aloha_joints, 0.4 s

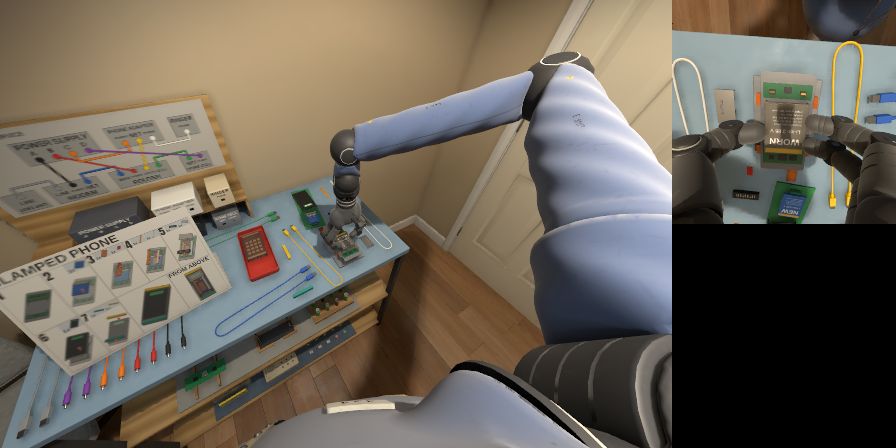R joints 103 40 -114 120 -72 0 62, 645 -190 68, 1 -1 -100, -27 96 -1, 43, tips 0 -32 159, 15 33 160, -15 33 161. Torso joints 677. Base. Head -15 45. Camera 135 -26 695, 68 -17 -71, -25 -97 0
[1.792, 0.696, -1.996, 2.092, -1.252, -0.005, 1.090, 0.28, 0.000, -0.032, 0.159, 0.015, 0.033, 0.160, -0.015, 0.033, 0.161, 0.677, 0.000, 0.000, 0.000, -0.254, 0.788]

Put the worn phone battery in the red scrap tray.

[1.832, 0.636, -2.015, 2.091, -1.230, 0.031, 1.154, 0.19, 0.000, -0.020, 0.154, 0.015, 0.024, 0.157, -0.015, 0.023, 0.158, 0.677, 0.000, 0.000, 0.001, -0.253, 0.788]
